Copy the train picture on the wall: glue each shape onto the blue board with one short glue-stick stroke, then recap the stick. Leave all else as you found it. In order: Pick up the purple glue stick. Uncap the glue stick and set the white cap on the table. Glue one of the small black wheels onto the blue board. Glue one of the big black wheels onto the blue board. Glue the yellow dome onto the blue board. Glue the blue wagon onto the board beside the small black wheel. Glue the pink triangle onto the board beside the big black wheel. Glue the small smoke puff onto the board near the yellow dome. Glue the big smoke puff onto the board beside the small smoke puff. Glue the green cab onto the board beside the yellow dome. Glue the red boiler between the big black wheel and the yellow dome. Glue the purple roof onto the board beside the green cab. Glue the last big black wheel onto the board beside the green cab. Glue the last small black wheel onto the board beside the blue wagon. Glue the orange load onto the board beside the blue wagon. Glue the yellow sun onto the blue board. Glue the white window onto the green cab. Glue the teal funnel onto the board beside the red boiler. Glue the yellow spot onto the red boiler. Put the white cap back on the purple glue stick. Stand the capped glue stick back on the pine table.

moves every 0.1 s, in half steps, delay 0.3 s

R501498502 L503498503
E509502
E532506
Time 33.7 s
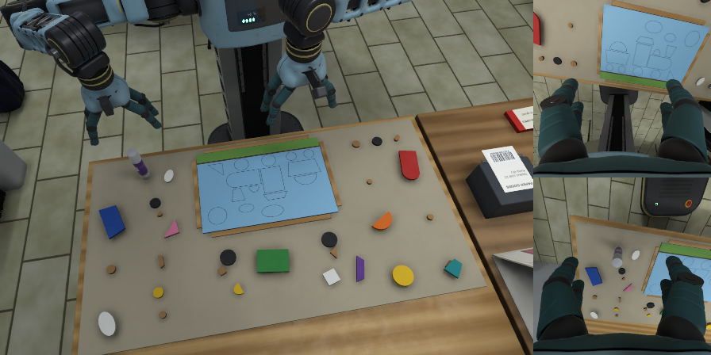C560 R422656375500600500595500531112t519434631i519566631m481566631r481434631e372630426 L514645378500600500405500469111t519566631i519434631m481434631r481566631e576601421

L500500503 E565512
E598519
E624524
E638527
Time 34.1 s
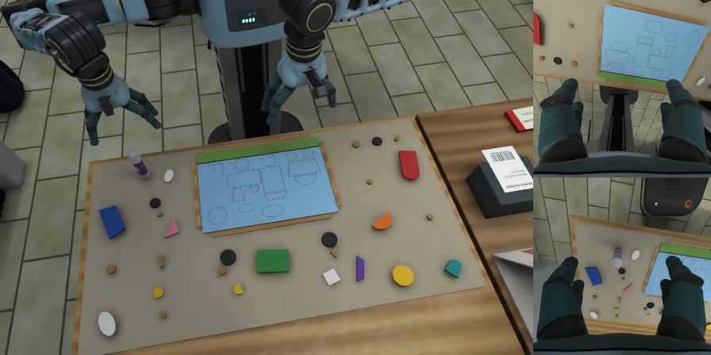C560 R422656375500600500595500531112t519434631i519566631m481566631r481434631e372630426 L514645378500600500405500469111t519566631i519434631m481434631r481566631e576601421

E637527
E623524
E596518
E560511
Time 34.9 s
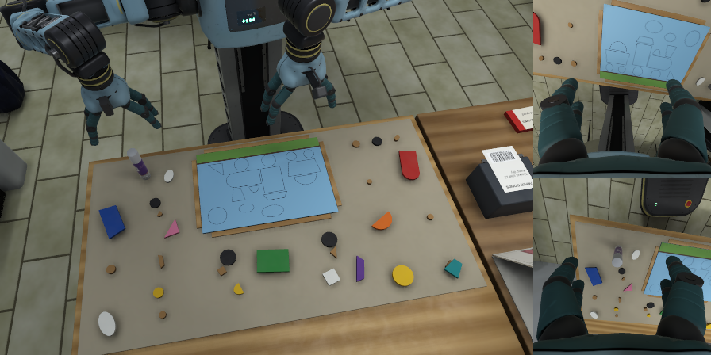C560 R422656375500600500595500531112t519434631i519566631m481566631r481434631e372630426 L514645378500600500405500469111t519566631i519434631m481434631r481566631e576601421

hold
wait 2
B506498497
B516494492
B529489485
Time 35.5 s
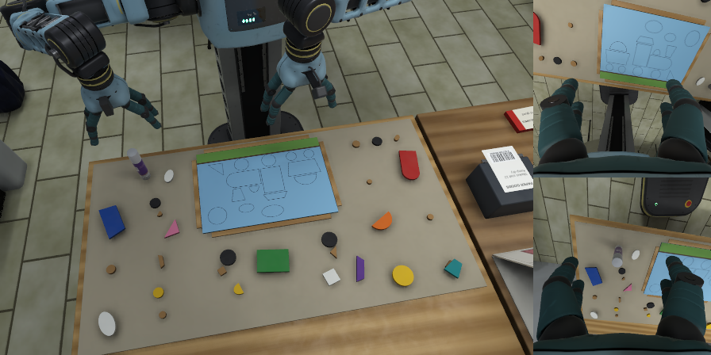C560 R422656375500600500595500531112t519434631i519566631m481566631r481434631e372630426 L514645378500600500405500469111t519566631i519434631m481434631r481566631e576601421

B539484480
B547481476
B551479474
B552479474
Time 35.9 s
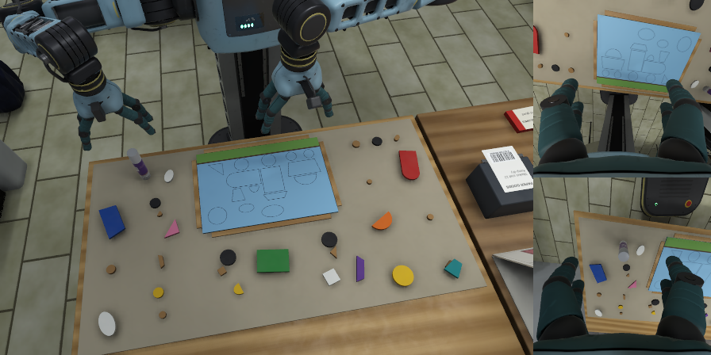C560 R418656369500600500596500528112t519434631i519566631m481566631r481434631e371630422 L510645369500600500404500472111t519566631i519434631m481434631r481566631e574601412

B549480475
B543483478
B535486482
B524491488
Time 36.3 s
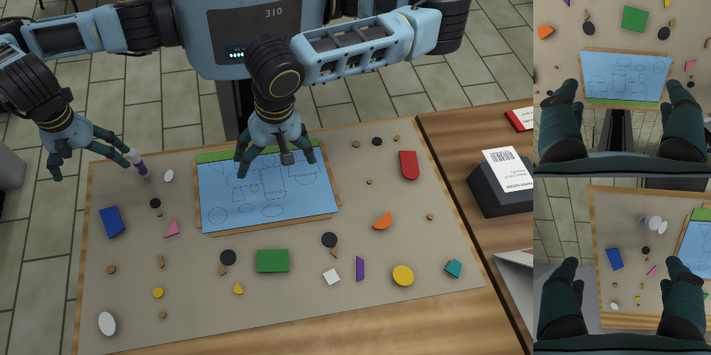C560 R408657350500600500598500521112t519434631i519566631m481566631r481434631e365630408 L500645343500600500402500479111t519566631i519434631m481434631r481566631e567601383

B511496495
hold
R505496509
hold
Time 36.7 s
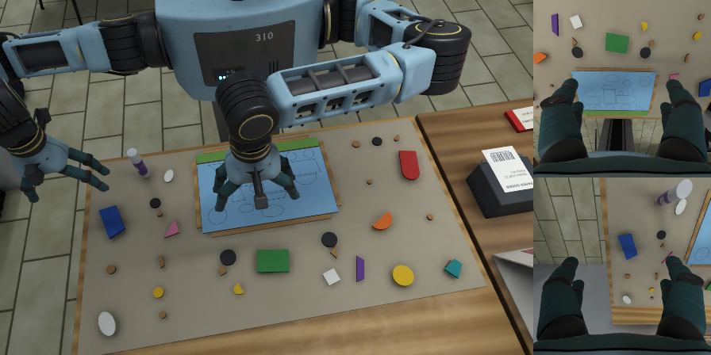C560 R401657340500600501599500516112t519434631i519566631m481566631r481434631e360630399 L492645328500600501401500484111t519566631i519434631m481434631r481566631e561601362

hold
hold
L502500500
hold
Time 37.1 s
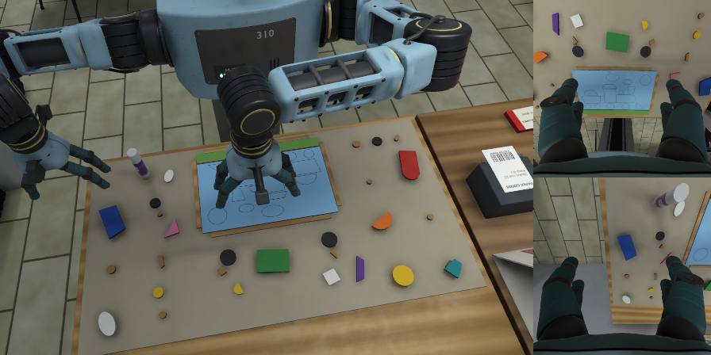C560 R401656341500600500599500516112t519434631i519566631m481566631r481434631e360630398 L493645329500600500401500484111t519566631i519434631m481434631r481566631e561601362

hold
hold
hold
hold
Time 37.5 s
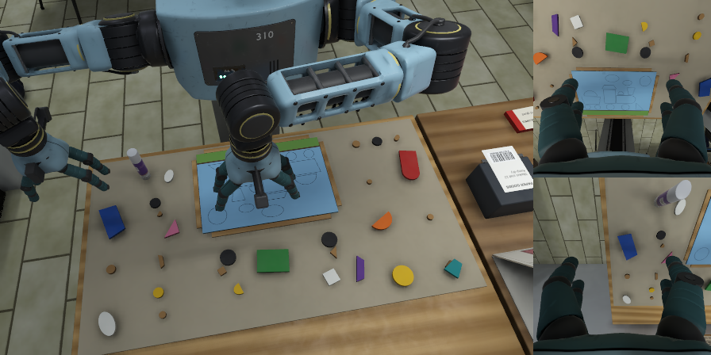C560 R401656341500600500599500516112t519434631i519566631m481566631r481434631e360630398 L493645329500600500401500484111t519566631i519434631m481434631r481566631e561601362

hold
hold
Re499492504 Le500494498
R502500502e499486506 L502500502e501490496
Re499482508 Le503488496
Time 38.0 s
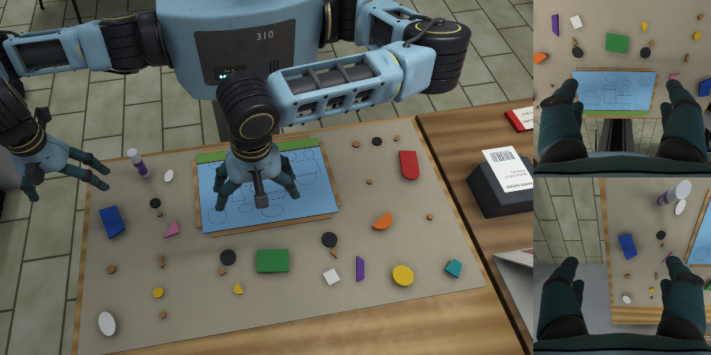C560 R401656341500600500599500516112t519434631i519566631m481566631r481434631e360630398 L493645329500600500401500484111t519566631i519434631m481434631r481566631e561601362

Re499482508 Le503488496
Re499478508 Le503486496
Re501474508 Le503484496
Re500472510 Le503482496
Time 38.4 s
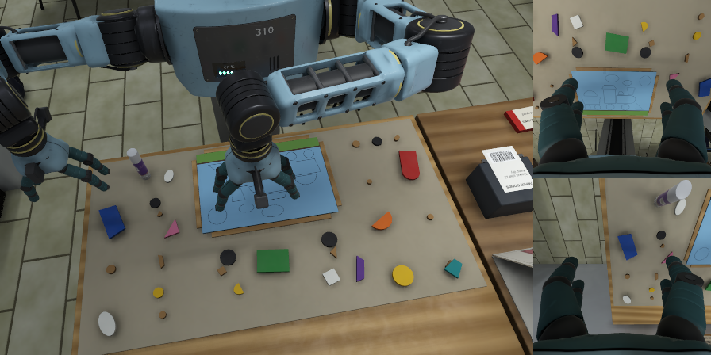C560 R401657341500600500599500516112t519434631i519566631m481566631r481434631e360628399 L493645329500600500401500484111t519566631i519434631m481434631r481566631e561599361

Re500470510 Le503480494
Re500466510 Le503478494
Re500462510 L502500502e503476494
Re500462510 Le503474494
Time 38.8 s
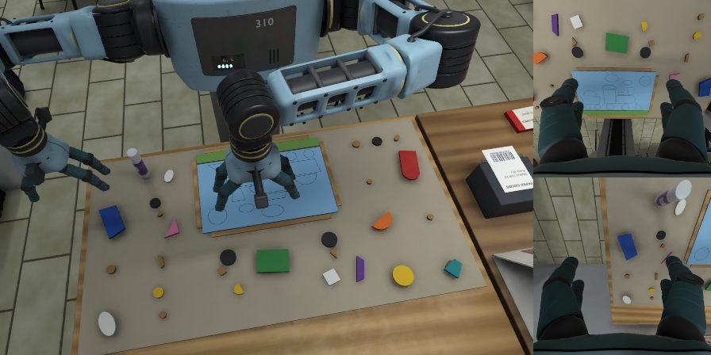C560 R401657341500600500599500516112t519434631i519566631m481566631r481434631e360624401 L493645329500600500401500484111t519566631i519434631m481434631r481566631e562596361

Re500460510 Le503472494
Re501458508 Le501472494
R502500502e501458508 Le501472494
Re501456506 Le501470494
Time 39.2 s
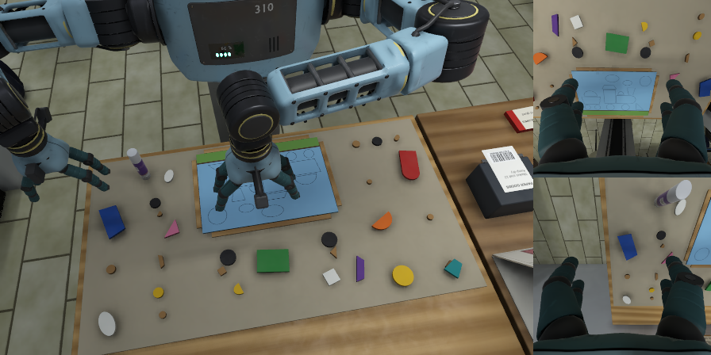C560 R401657341500600500599500516112t519434631i519566631m481566631r481434631e360617403 L493645329500600500401500484111t519566631i519434631m481434631r481566631e562592360

Re501454506 Le501470494
Re501452504 Le499468494
Re502452502 Le499470496
Re500454500 Le499472496
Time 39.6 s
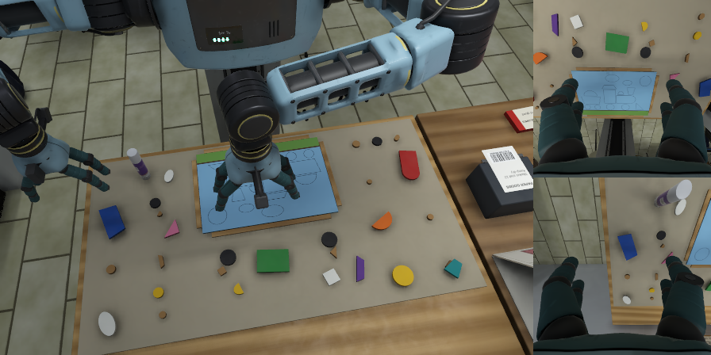C560 R401657341500600501599500516112t519434631i519566631m481566631r481434631e360610404 L493645329500600500401500484111t519566631i519434631m481434631r481566631e563587359

Re500460500 Le499474496
Re500460498 Le497474495
Re501458496 Le497474495
Re501454496 Le497476495
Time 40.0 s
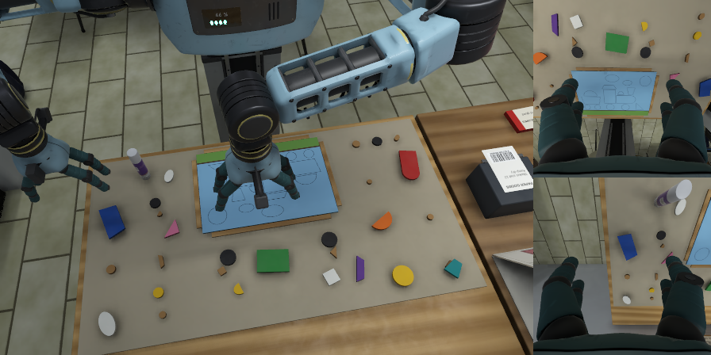C560 R401657341500600501599500516112t519434631i519566631m481566631r481434631e360602405 L493645329500600500401500484111t519566631i519434631m481434631r481566631e563581358

Re501450494 Le497474495
R502496502e500446490 Le494472497
Re500450490 Le494474497
Re500452488 Le494476497
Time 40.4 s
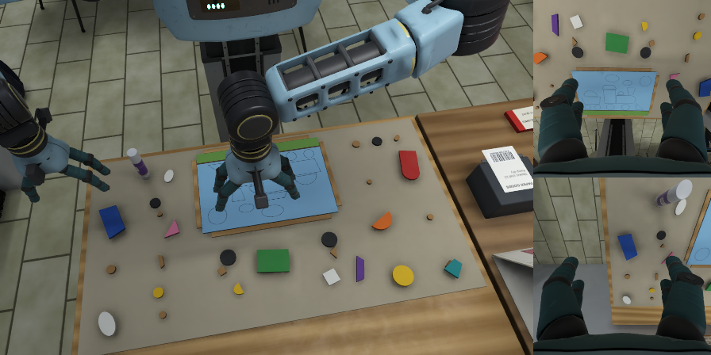C560 R401657341500600501599500516112t519434631i519566631m481566631r481434631e360594405 L493645329500600500401500484111t519566631i519434631m481434631r481566631e562577357

Re500452486 Le494476497
Re501450484 Le494476497
Re501446482 Le492474499
Re500440476 Le492472499
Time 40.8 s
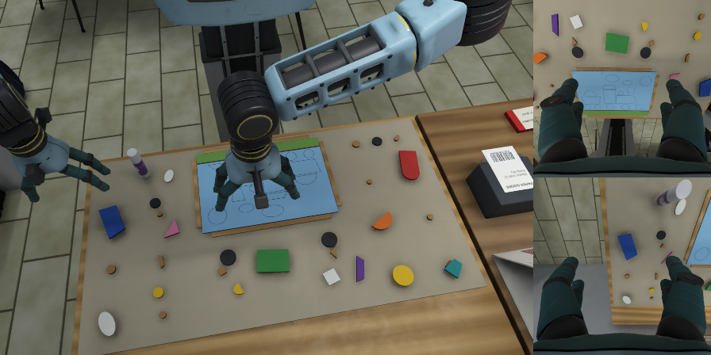C560 R401657340500600500599500516112t519434631i519566631m481566631r481434631e360585403 L493645329500600500401500484111t519566631i519434631m481434631r481566631e562572357

Re500444476 Le492476499
Re502454478 Le494480499
R502496502e501462480 Le494484499
Re501466482 L502496502e494486499
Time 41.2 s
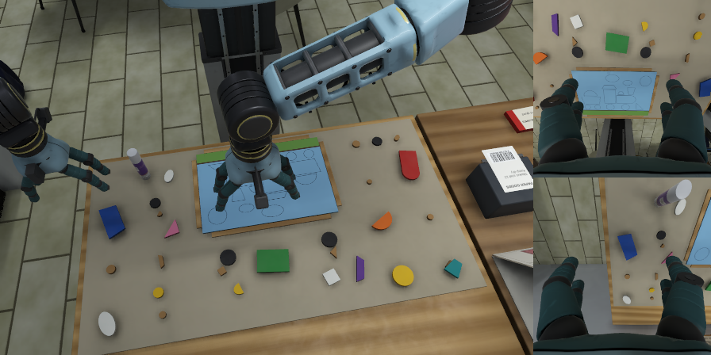C560 R401657340500600500599500516112t519434631i519566631m481566631r481434631e360576400 L493645329500600500401500484111t519566631i519434631m481434631r481566631e560568356

Re501470484 Le496490499
Re502476486 Le496492499
hold
R502496502e502484490 Le496494499
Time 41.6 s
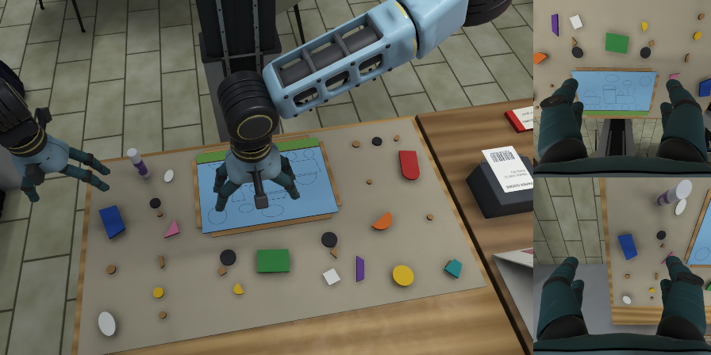C560 R401657341500600500599500516112t519434631i519566631m481566631r481434631e361568396 L493645329500600500401500484111t519566631i519434631m481434631r481566631e559564356

hold
hold
hold
hold
